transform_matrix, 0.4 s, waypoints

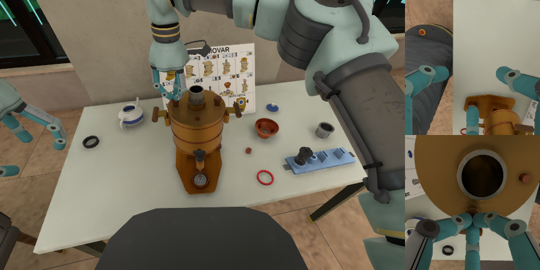R 533 72 271, 1 1 -100, -95 32 -1, 3, tips 0 -9 146, 8 5 146, -8 5 146. L 314 308 310, 0 0 -100, 70 72 0, 68, tips 0 42 146, 36 -21 146, -36 -21 147. Base. Camera 104 1 572, 67 -1 -74, -2 -100 0
right matrix: -0.320 -0.947 0.009 0.533 -0.947 0.321 0.006 0.072 -0.008 -0.006 -1.000 0.271; gripper: 0.003; thumb: 0.000 -0.009 0.146; index: 0.008 0.005 0.146; middle: -0.008 0.005 0.146
left matrix: -0.715 0.699 0.003 0.314 0.699 0.715 0.000 0.308 -0.002 0.003 -1.000 0.310; gripper: 0.068; thumb: 0.000 0.042 0.146; index: 0.036 -0.021 0.146; middle: -0.036 -0.021 0.147
base: 0.000 0.000 0.000

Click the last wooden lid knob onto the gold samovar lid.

right matrix: -0.321 -0.947 0.004 0.533 -0.947 0.321 0.004 0.072 -0.005 -0.003 -1.000 0.251; gripper: 0.000; thumb: 0.000 -0.005 0.144; index: 0.003 0.002 0.143; middle: -0.002 0.001 0.143
left matrix: -0.715 0.699 0.002 0.314 0.699 0.715 0.001 0.309 -0.001 0.002 -1.000 0.309; thumb: 0.000 0.041 0.146; index: 0.037 -0.021 0.146; middle: -0.037 -0.021 0.147
